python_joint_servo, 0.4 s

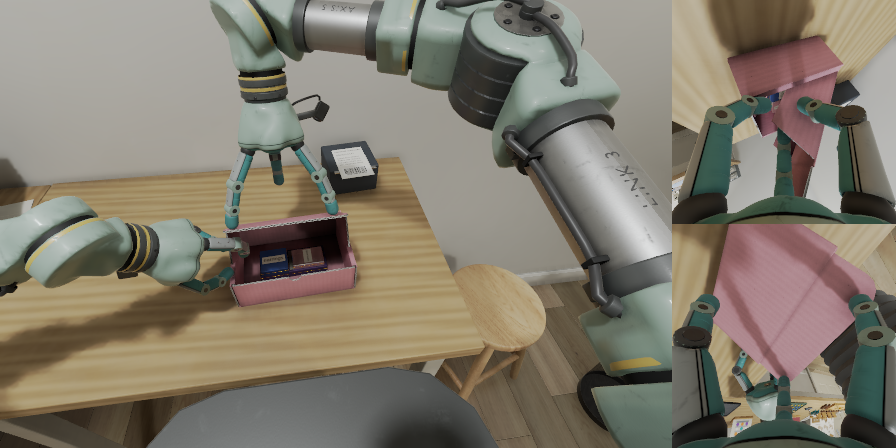R joints 105 4 -97 69 -103 120 20, 491 22 1003, -24 -2 -97, -97 -6 24, 142, tips 0 -82 147, 71 41 147, -71 41 147. L joints 80 55 -87 132 -138 63 97, 469 120 906, 43 -50 -75, 83 54 12, 34, tips 0 26 147, 21 -12 146, -22 -12 147. Torso joints 308. Base. Head -8 46. Camera 106 -9 1344, 68 -10 -72, -14 -99 0
right.servo_j([1.837, 0.072, -1.689, 1.205, -1.790, 2.090, 0.356])
right.gripper.move(0.142)
right.move_thumb(0.000, -0.082, 0.147)
right.move_index(0.071, 0.041, 0.147)
right.move_middle(-0.071, 0.041, 0.147)
left.servo_j([1.388, 0.968, -1.524, 2.310, -2.412, 1.097, 1.701])
left.gripper.move(0.034)
left.move_thumb(0.000, 0.026, 0.147)
left.move_index(0.021, -0.012, 0.146)
left.move_middle(-0.022, -0.012, 0.147)
torso.move(0.308)
base.move(0.000, 0.000, 0.000)
head.move(-0.137, 0.804)

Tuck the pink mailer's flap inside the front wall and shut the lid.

right.servo_j([1.837, 0.071, -1.690, 1.204, -1.791, 2.090, 0.355])
left.servo_j([1.475, 1.117, -1.510, 2.348, -2.182, 1.075, 1.511])
left.gripper.move(0.059)
left.move_thumb(0.000, 0.037, 0.147)
left.move_index(0.032, -0.019, 0.146)
left.move_middle(-0.032, -0.019, 0.147)
